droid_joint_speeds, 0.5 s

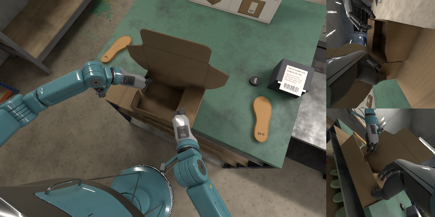R joints 24 38 -45 123 10 -52 24, 462 -100 77, 39 9 -91, 74 56 38, 42, tips 16 19 124, 21 76 126, 4 74 125. L joints 44 34 -50 92 55 -42 -58, 573 118 60, 63 2 -77, -8 100 -5, 0, tips 14 -40 124, 22 -51 126, 5 -52 125. Torso joints 360. Base. Camera 309 -160 707, 26 22 -94, 45 -89 -8

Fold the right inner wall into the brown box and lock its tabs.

[0.48, -0.02, -0.14, -0.31, 0.90, -0.33, -0.33, 0.58, 0.000, 0.000, 0.000, 0.000, 0.000, 0.000, 0.000, 0.000, 0.000, 0.00, 0.00, 0.00, 0.00, 0.00, 0.00, 0.00, 1.00, 0.000, 0.000, 0.000, 0.000, 0.000, 0.000, 0.000, 0.000, 0.000, 0.000, 0.000, 0.000, 0.000]
